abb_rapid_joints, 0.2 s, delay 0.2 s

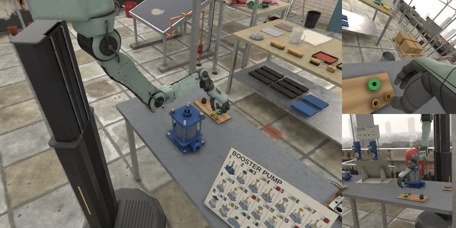R joints -46 26 68 -32 -75 62, 587 391 90, 0 0 -100, 98 -22 0, 31, tips 19 31 148, 31 81 150, 8 81 150, -13 48 80. Torso joints 822. Base. Camera 381 -787 1049, -5 76 -65, 100 7 0
MoveAbsJ [-46.2,25.9,67.6,-32.3,-75.1,62.3], vmax, fine, tool0;
g_MoveTo 30.5;
Set_thumb [19.0,31.4,148.4];
Set_index [30.5,81.2,150.0];
Set_middle [8.1,80.8,149.8];
Set_ring [-13.5,48.4,79.9];
Set_torso [821.7];
Set_base [0.0,0.0,0.0];

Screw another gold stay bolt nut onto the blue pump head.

MoveAbsJ [-46.2,26.1,65.9,-32.6,-74.0,63.5], vmax, fine, tool0;
Set_thumb [19.1,31.3,148.4];
Set_middle [8.1,80.1,149.8];
Set_ring [-13.5,48.1,79.2];
Set_base [0.1,0.0,0.0];
